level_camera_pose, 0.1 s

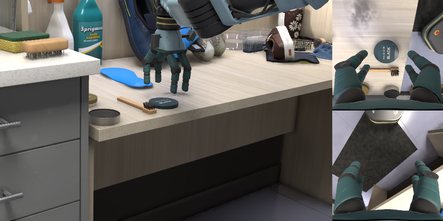R 505 183 1194, 0 100 0, -100 0 8, 112, tips 19 -66 131, 19 66 131, -19 66 131, -19 -66 131. L 15 328 1288, 0 100 -1, 65 -1 -76, 84, tips 19 50 131, 19 -50 131, -19 -50 131, -19 50 131. Camera 1137, 1 30 95, 100 -5 0
R626546548500600500400500508112t500500500i500500500m500500500r500500500 L504582572500600499565499424084t500500500i500500500m500500500r500500500

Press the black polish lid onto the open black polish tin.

L504583572500600499565500424085t500501500i500500499m500500499r500500499
